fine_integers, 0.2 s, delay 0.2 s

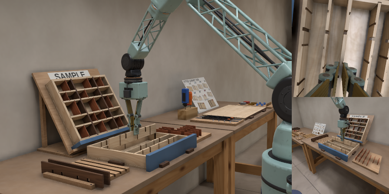R 843 -221 108, 0 0 -100, -100 -2 0, 8. Camera -177 1108 477, 58 -81 -12, -82 -58 -2
84307,-22070,10809,-22438,21928,1,771

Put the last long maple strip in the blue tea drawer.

84307,-22066,10309,-22414,21939,4,14
